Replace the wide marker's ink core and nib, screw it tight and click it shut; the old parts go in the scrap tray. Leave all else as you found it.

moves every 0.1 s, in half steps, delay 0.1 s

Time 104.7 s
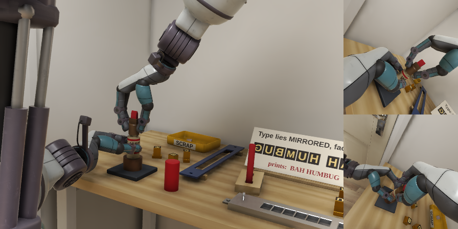C512 R477560492500600500417500556020t522537653i534576654m509578654e557416441 L474575493583517553554500416027t521467653i529420655m505419654e395560339

R500498500500448500500
R500498500498426500500t500514496
R500496500498412502500t499516495i499491497m500492497e557604490
R500496500498406502500t497518494i498490496e553634490
R504498500498410500500t495519494i498489496e526628498
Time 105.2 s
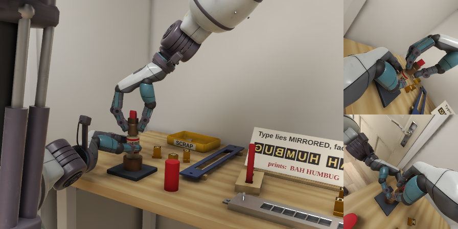C512 R476560492500600500400500503018t527537653i534576654m508575653e567430439 L474575493583517554554500416027t522467653i529421655m505420654e395560338

R504498500498428500500t492518494
R500498500498450500500t491518494 Lt503468489m501508497
R496498500500474500500t496517495m500491497
hold
Rt500515496i499493498
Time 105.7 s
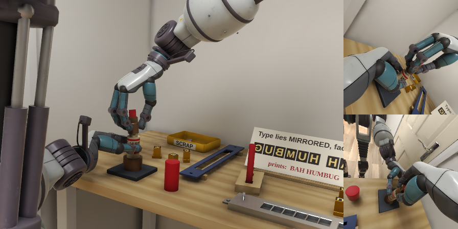C512 R477559492499600500410500457019t520538652i533575654m508579654e568449440 L474575493583517553554500416027t522467653i529421654m506420654e395560339

Rt501511497i499496499m501492497
hold
hold
hold
R500500500
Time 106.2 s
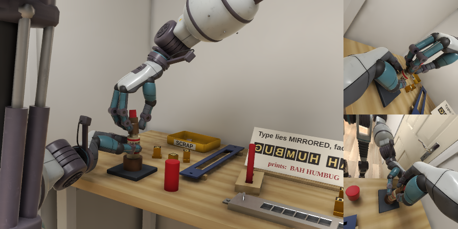C512 R477559492500600500410500457020t520537652i533575654m509579654e567449440 L474575493583517553554500416027t521467653i529420655m506420654e395560339

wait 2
R500494500
R500488500 Lt502476493i500516495m500507498
R500478500 Lt500492498i500505498m500502499
R500474500 Lt500501500i500499500m500499500
R500474500
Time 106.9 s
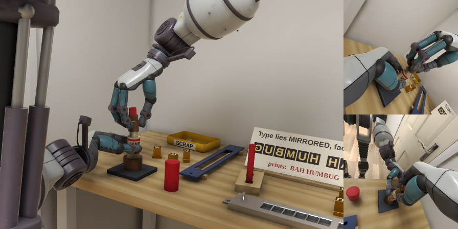C512 R477556492500600500410500457020t520537652i533575654m509579654e568446440 L474575493583517553554500416028t521468653i529419655m506419654e395560339

R500478500 Lm500499500
R500484500 Lt500500499i500499500
R500490502 Lt500502500i500497500m500497500
R500496500 Lt500506500i500492500m500494500
R500498500 Lt500508500i500490500m500492500
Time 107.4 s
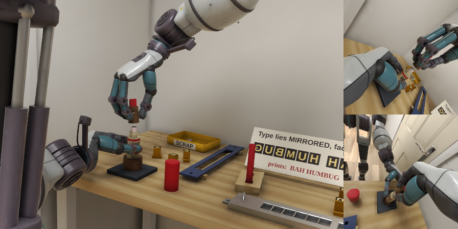C512 R477552492500600500410500457020t520537652i533575654m509579654e569444440 L474575493583517553554500416033t521470653i529417655m506417654e395560339

Lt500504500i501493500
hold
Rt501512497m499491496 Li501500500
hold
hold
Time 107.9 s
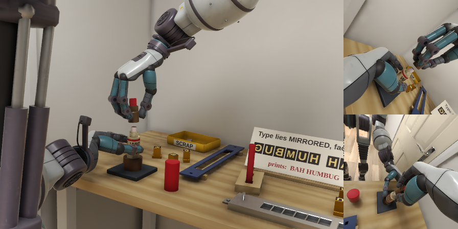C512 R477552492500600500410500457020t520537652i533575654m509579654e569444440 L474575493583517553554500416047t521476653i530408655m506409654e395560339

R494498522500502500500
R488498547500506502500
R478500577502510502500
R473506592502512504500
R475526584504512504500t501515496i499495499
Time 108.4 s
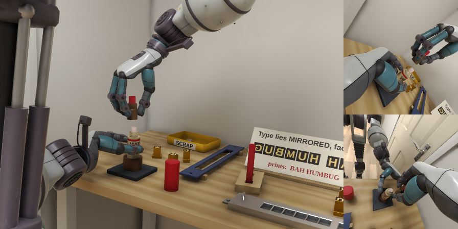C512 R474551503498600500408499462020t521537653i533575654m508578654e561449444 L474575493583517553554500416046t521476653i530408655m506409654e395560339

R481554563504514504500t501517495i499494498m500490496
R489582539504514504500t502519494i499492497m500489495
R494600524506514506500
R499612514506512506500
R497610512504512504500t501519494i499493498
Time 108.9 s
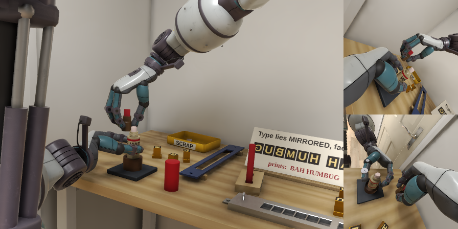C512 R470567516494600502404495472019t521537652i534575654m509578653e554464446 L474575493583517553554500416046t521476653i530408655m506409654e395560339

R497588510504510502500
R498564504t500514496i499495498m500492497
R500536502t500505499i499498499m500497499
R500518500t500499500i499500500m500499500
Ri500501500m500501500
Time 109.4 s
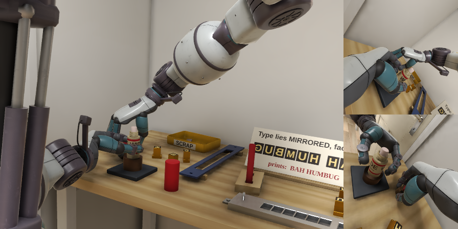C512 R469587518492600504403493478020t521537653i534575654m509579654e549479444 L474575493583517553554500416046t521476653i530408655m506409654e395560339

Rt500499500
Ri500501500m500501500
R500502500t500497500i500503500m500503500
Rt500493500i500510500m500507500
Rt500491500i500511500m500509500
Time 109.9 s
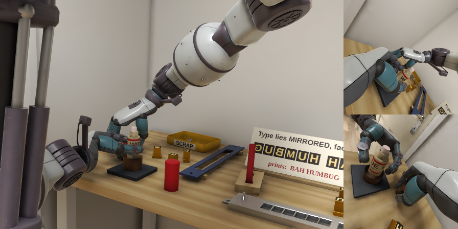C512 R470587518492600505403493478024t521534653i534577654m509581654e549479444 L474575493583517553554500416046t521476653i530408655m506409654e395560339

R500498500t500495500m500505500
R500488500i500503501
R500474500
R500450500t500501501
R500434500
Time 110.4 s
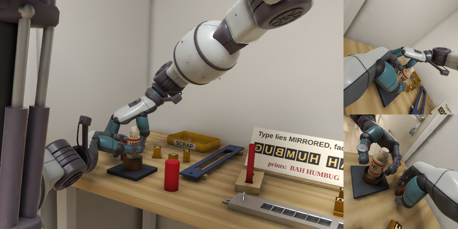C512 R469585518492600505403493478041t521527653i534588655m509588654e550478444 L474575493583517553554500416046t521476653i530408655m506409654e395560339

R500430500
R498444500
R500470500
R500488500
hold
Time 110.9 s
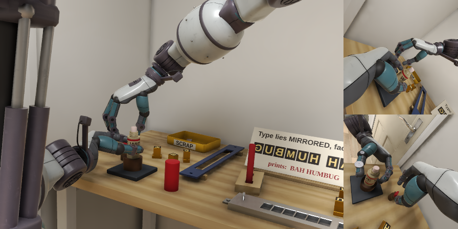C512 R469571518492600505403494478040t521528654i534588655m509588654e555467445 L474575493583517553554500416046t521476653i530408655m506409654e395560339

hold
hold
Rt500495501i499507502m500495498
Rt500483502i496520503m499480485
Rt500469500i491532500m499469463
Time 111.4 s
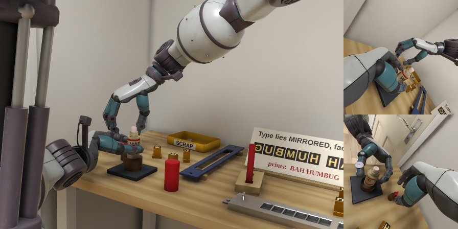C512 R469570518492600505403493478046t521522655i533596657m508580650e555467445 L474575493583517553554500416046t521476653i530408655m506409654e395560339

Rt501465497i493530497m500473452
Rt501474496i493521495m501487462
Ri495511497m501497476
Rt500495499
Rm500500494
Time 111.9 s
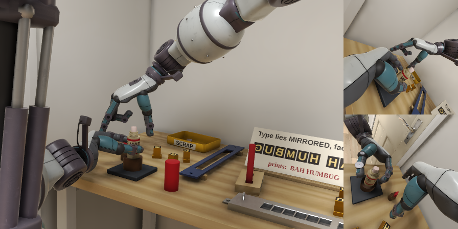C512 R469570518492600505403493478084t522487652i523629653m508554596e555467445 L474575493583517553554500416046t521476653i530408655m506409654e395560339

hold
hold
R502486496502504500500t500507502i500491502
R505470490504510498500t500511501i500488502
R508452481508516497500t500513501i500486501
R508446471512518497500t500512500i500489500
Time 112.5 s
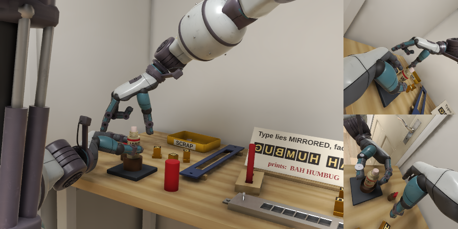C512 R470568517493600506402494481076t522492653i522622654m508554593e558464444 L474575493583517553554500416046t521476653i530408655m506409654e395560339

R513456459514520497500t500510500i500490500
R518472447512520497500t500510500i500490500
R521482437512520497500t500511500i500489500
R523482436514520497500t500512500i500489500
R521476435514520497500t500511500i500489500
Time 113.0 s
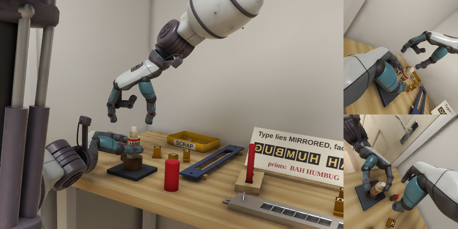C512 R474558505499598520400499500047t522511653i522602654m508554593e571436438 L474575493583517553554500416046t521476653i530408655m506409654e395560339

R519472437512518499500t500510500i500489500
R516472451510514499500t500509500i501489500
R513480465508512499500t500509500i501489500
R507490483t500509500i500496500
Rt500508500i500496500
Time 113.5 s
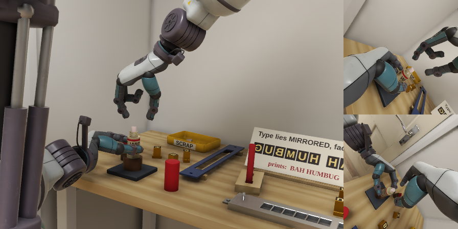C512 R479552493504596529401499514026t522525653i523587655m508554593e565414435 L474575493583517553554500416046t521476653i530408655m506409654e395560339

Rt500503499i500495499m500500499
Rt500499500i500499500m500501500
Rt500501500i500500501m500500501
Rt501508499i501494499m500500499
Rt500501500i500499500m500500501
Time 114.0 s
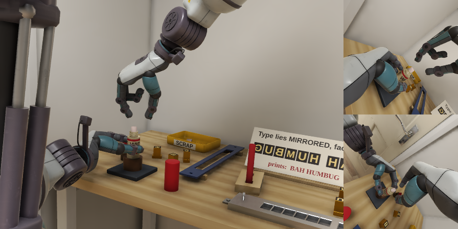C512 R479551492504595529401500514019t522530653i523584655m508554592e565413435 L474575493583517553554500416046t521476653i530408655m506409654e395560339

Rt499500500i500501500
Rm500500501
hold
R498502500t500501500i500499500
R492514499t500503500i500497500m500500499
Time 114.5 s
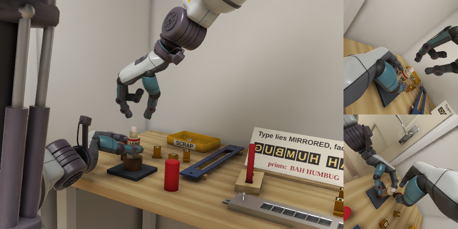C512 R479551492504595529401500514016t521533653i523583655m508554593e564413435 L474575493583517553554500416046t521476653i530408655m506409654e395560339

R486530499t501506499i501494499m500500497
R488542499t500501500i500499500m500501500
R492542501i500499500m500500501
R498528502t500502501i500498501
R500516500i500496500
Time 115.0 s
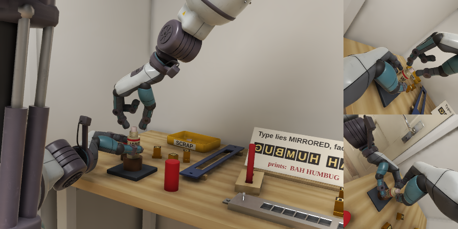C512 R477560492504596529401500514011t521536653i523580655m508555593e561418439 L474575493583517553554500416046t521476653i530408655m506409654e395560339

Rt500504500i500495500
Rt499505500i500496500
Rt500504499i501497499m500500499
Rt500505498i501495498m500500497
R500502500t501505498i501495498m500499496
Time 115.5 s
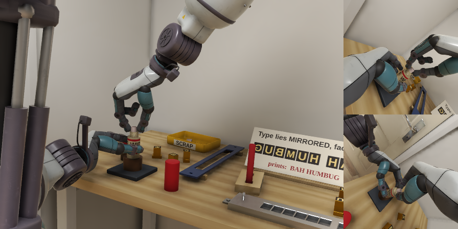C512 R477561492504595529401500514003t521541653i524575655m508554592e561420439 L474575493583517553554500416046t521476653i530408655m506409654e395560339

Rt501507498i501493498m500500496
Rt501507498i501492498m500500496
Rt501507498m500500496
Rt501508498m500500496
Ri501492498m500500496
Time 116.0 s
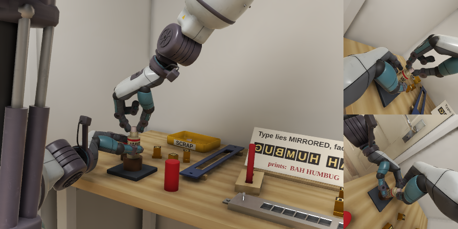C512 R477561492504595529401500514002t522542652i524574654m509554586e561420439 L474575493583517553554500416046t521476653i530408655m506409654e395560339

R500490500m500500496
R500470500m500500496
R500448500t501509498i502491497m500500497
R500430498m500501497
R500422500
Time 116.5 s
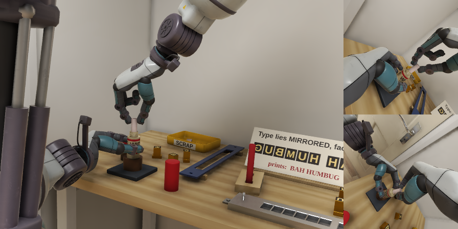C512 R477554492504595530401500514002t522542653i524573654m509554580e562415438 L474575493583517553554500416046t521476653i530408655m506409654e395560339

R500418500i501492498m500501499
R500420500
R500418502
R509434515500510504500
R525462538499528512500
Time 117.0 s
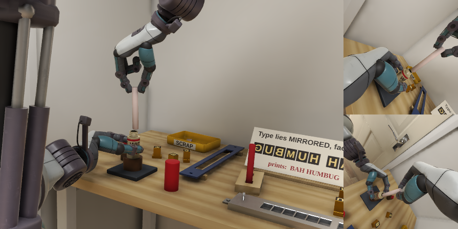C512 R477532492504595530401500515002t522542653i524574655m509556579e564400430 L474575493583517553554500416046t521476653i530408655m506409654e395560339

R538488555499542518500i501490497
R541502561498546522500
R541512561496548520500t501510497i501489496e506514504
R540524557496548520500e493516513
R536528557496548520500e493524517
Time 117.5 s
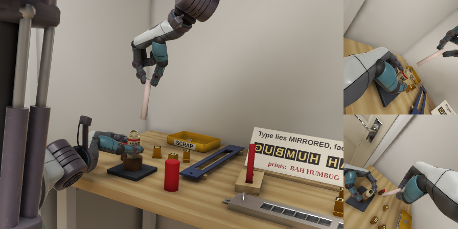C512 R487531506499597526415486551002t521542653i524573654m509556579e568400428 L475575493583517553554500416046t521476653i530408655m506409654e395560339

R536534555496548520500e503538516
R538536557497548518500e509546515
R540536557497548518500e513552513
R540536557497548518500e517558513
R538532557497550518500e517558511
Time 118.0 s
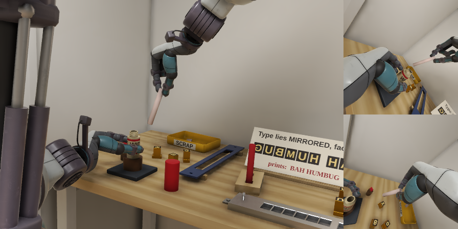C512 R496540521493597523447477582002t521542653i524573654m509556579e569410431 L474575493583517553554500416046t521476653i530408655m506409654e395560339

R538532557495550516500e515558511
R538530557495548516500e513560511
R538528559493548517500e511562509
R539526561493548517500e509562509
R541524561493548515500e507564509
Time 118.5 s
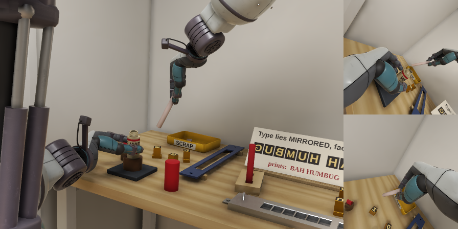C512 R505547536487597521491478597002t521542653i524573654m509556579e573424434 L474575493583517553554500416046t521476653i530408655m506409654e395560339

R540528559491548515500e507572509
R540524559491548515500e506576506
R540522559491548515500e502578506
R540526559491550515500e497586508
R540526559489550515500e489592509
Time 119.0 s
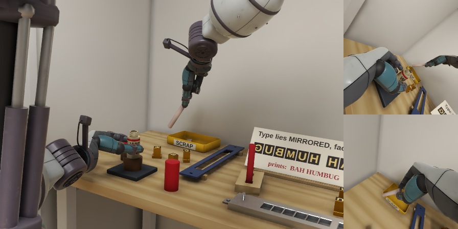C512 R516553552481596519535489593002t521542653i524573654m509556579e574441436 L474575493583517553554500416046t521476653i530408655m506409654e395560339

R536522553489544513500e481578511
R529516542493534510500
R516512525496520506500
hold
hold
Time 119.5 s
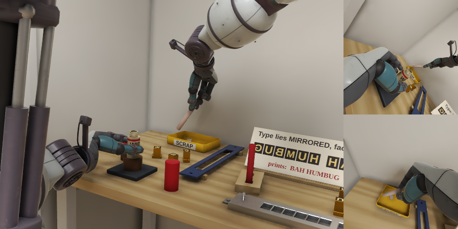C512 R523557562477596517561501579002t521542653i524573654m509556579e570457439 L474575493583517553554500416046t521476653i530408655m506409654e395560339

R500500500502502498500
hold
hold
hold
hold
hold
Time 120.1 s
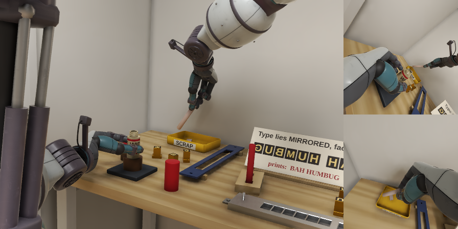C512 R523557562478596518562500578002t521542653i524573654m509556579e569458439 L474575493583517553554500416046t521476653i530408655m506409654e395560339

R498512498
R498526496
R500542496498498502500
R502546494t503510497i502490497
R509546491
R515542485504500500500e517544483
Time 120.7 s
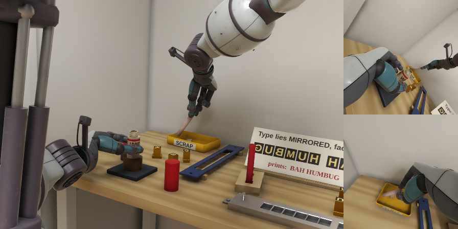C512 R523564561477596517562501579002t521542653i524573654m509556579e568463439 L474575493583517553554500416046t521476653i530408655m506409654e395560339

R523540482504500502500e528544476
R528540478504500504500e528536476
R528542480504500504500e524528480
R523544482504500504500e517528481
R517550483
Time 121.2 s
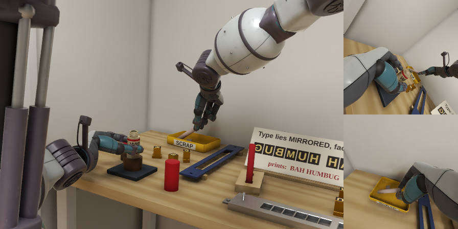C512 R528575557475595520561500579002t523543653i525573654m509556579e574472434 L474575493583517553554500416046t521476653i530408655m506409654e395560339

R515546489502500502500t499503499i500497499
R511540493t498499500i499501500m500500502
R506530494t498492502i498509502m500500506
R502514498t498487502i498514502m500497510
Rt499488502i498512502m500499511
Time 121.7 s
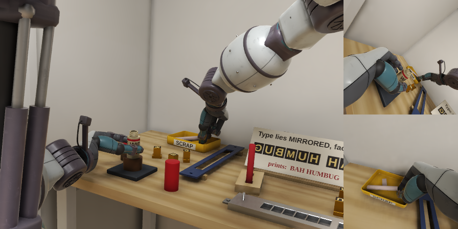C512 R532586554473594521561500579000t522545652i524571654m509555583e575480431 L474575493583517553554500416046t521476653i530408655m506409654e395560339

hold
Rm500500503
R500498500m500500502
R500486500
R500470500m500501501e510474503
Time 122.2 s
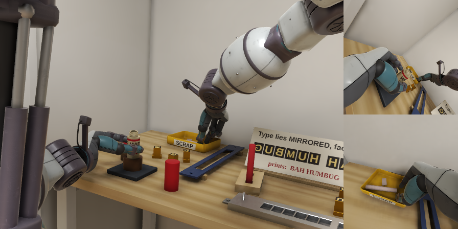C512 R532586554473594521561500579011t521535653i523580655m509554592e575480431 L474575493583517553554500416046t521476653i530408655m506409654e395560339

R500452502e514464501
R500442496500498498500t500499500i500502500e520458496
R506430474503482490500t500498500i500503500e546442479
R512418451507464483500e567426463
R517422433510456477500t500498500e576422452
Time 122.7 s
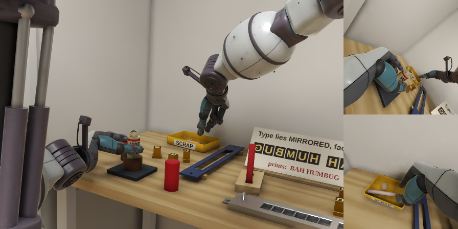C512 R532574552475595521558497582014t521534653i523582655m509555593e581471430 L474575493583517553554500416046t521476653i530408655m506409654e395560339

R518432423508454477500
R519456413506454476500
R521472407504452476500e565448435
R526488398502452476500e559452434
R526496394502452476500e555456432
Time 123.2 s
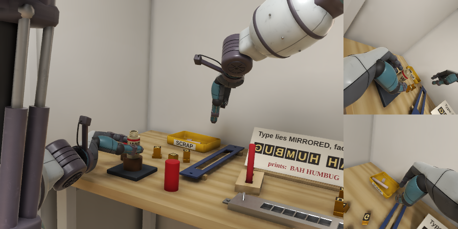C512 R537559532488597521519482596016t521533653i523583655m509555593e599454415 L474575493583517553554500416046t521476653i530408655m506409654e395560339

R527502390502454476500e551458434
R524498392500454476500e545450437
R524496392498452478500e537444439
R526496392496452478500e535448435
R526494392496452476500e531450434
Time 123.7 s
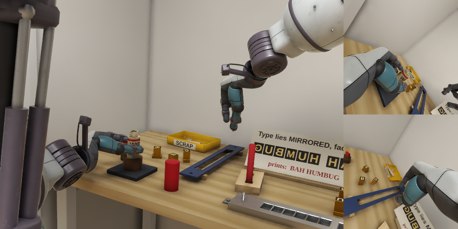C512 R544557505501598521474480595016t521532653i523583655m509555593e612443398 L474575493583517553554500416046t521476653i530408655m506409654e395560339

R527494390494454475500e522440444
R526484394494454475500
R524480398492454477500
R521482415490462479500e496422474
R515486439491472485500e502458470
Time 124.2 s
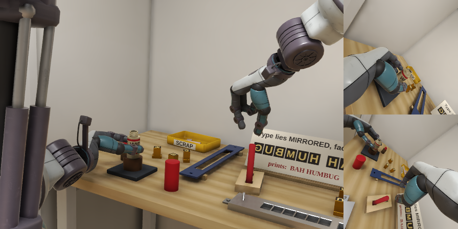C512 R551554477514597522435492576016t521532653i523583655m509555593e618427383 L474575493583517553554500416046t521476653i530408655m506409654e395560339

R509494467e503482484
R505496490496494498500e498486500
Re495492510
hold
hold
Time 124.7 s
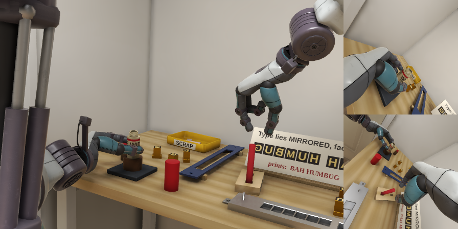C512 R554552469518596520425500567016t521532653i523583655m509555593e619422378 L474575493583517553554500416046t521476653i530408655m506409654e395560339

hold
hold
hold
hold
hold
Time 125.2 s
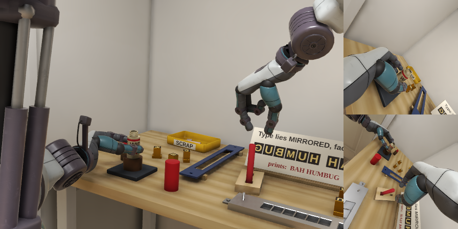C512 R554552469518596520426500567016t521532653i523583655m509555593e618422378 L474575493583517553554500416046t521476653i530408655m506409654e395560339

R496510502t500502500i500498500
R494520504t501506499i501494499m500500498
R492534505502502500500t500502500i500498500m499500500
R489540509i500501500
R492542505m500500501
